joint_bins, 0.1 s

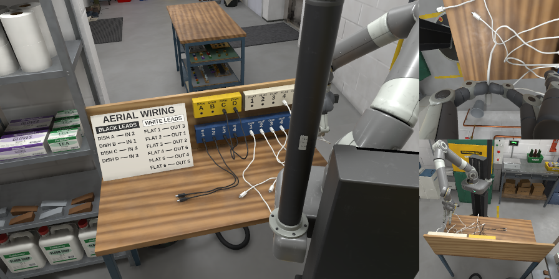R joints 43 39 60 119 -62 64 12, 500 37 224, -7 -5 -100, 97 25 -8, 0, tips 0 -14 158, 30 116 164, 0 9 160, -30 114 166. Torso joints 883. Base. Camera -557 218 944, 78 18 -59, 20 -98 -4

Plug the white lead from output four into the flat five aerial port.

130 128 131 128 124 131 100 0 128 128 128 128 128 128 128 128 128 128 128 128 128 128 128 128
